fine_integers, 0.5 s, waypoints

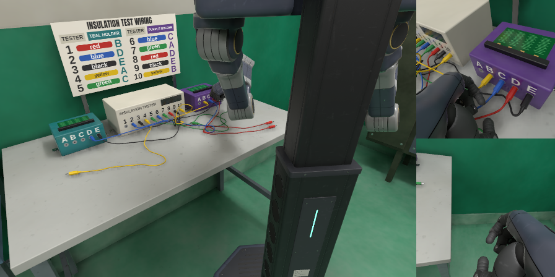R 443 -339 154, -4 40 -91, 100 9 0, 12, tips 17 28 106, 17 66 108, 6 43 74, -10 40 66, -21 39 59. L 604 153 71, 40 -10 -91, 0 -99 10, 12, tips 18 -28 106, 17 -66 108, 6 -44 75, -10 -40 66, -21 -39 60. Base. Camera -598 273 532, 87 -3 -50, -6 -100 -3
44332,-33910,15405,-18955,-20683,-4015,1181,1732,2795,10648,1735,6614,10765,617,4338,7390,-972,4000,6602,-2112,3943,5941,60399,15326,7118,29752,299,6230,1245,1757,-2754,10629,1732,-6610,10787,649,-4387,7483,-988,-4030,6588,-2142,-3899,5959,0,0,0

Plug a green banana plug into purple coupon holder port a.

44322,-33914,15403,-18956,-20684,-4015,1207,1736,2790,10650,1739,6620,10759,615,4377,7338,-985,4025,6581,-2088,3945,5946,62918,8360,5195,27239,-10553,5591,1302,1703,-2733,10672,1726,-6598,10788,644,-4321,7559,-999,-4038,6564,-2078,-3878,5921,-12,-3,-1
